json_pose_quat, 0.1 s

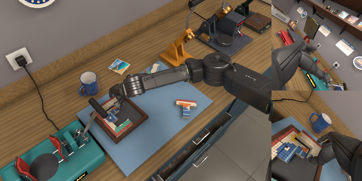R 658 -273 923, 0 3 -100, 90 -44 -1, 33, tips 16 12 105, 16 76 107, 6 38 53, -8 36 48, -16 30 50. L 457 240 1162, 60 -80 -3, -80 -59 -8, 81, tips 13 10 103, 18 -89 104, 3 -89 105, -11 -90 102, -24 -88 86. Base. Camera 375 203 1700, 23 -57 -79, -93 -37 -1
{"right": {"position": [0.658, -0.273, 0.923], "rotation": [0.011, -0.848, -0.530, -0.008], "gripper": 0.033, "thumb": [0.016, 0.012, 0.105], "index": [0.016, 0.076, 0.107], "middle": [0.006, 0.038, 0.053], "ring": [-0.008, 0.036, 0.048], "little": [-0.016, 0.030, 0.050]}, "left": {"position": [0.457, 0.240, 1.162], "rotation": [0.289, 0.629, -0.347, 0.633], "gripper": 0.081, "thumb": [0.013, 0.010, 0.103], "index": [0.018, -0.089, 0.104], "middle": [0.003, -0.089, 0.105], "ring": [-0.011, -0.090, 0.102], "little": [-0.024, -0.088, 0.086]}, "base": [0.000, 0.000, 0.000]}

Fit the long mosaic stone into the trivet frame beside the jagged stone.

{"right": {"position": [0.658, -0.273, 0.920], "rotation": [0.002, -0.848, -0.530, 0.004], "gripper": 0.018, "thumb": [0.019, 0.052, 0.090], "index": [0.017, 0.034, 0.099], "middle": [0.006, 0.038, 0.052], "ring": [-0.009, 0.035, 0.047], "little": [-0.015, 0.030, 0.051]}, "left": {"position": [0.457, 0.241, 1.162]}}
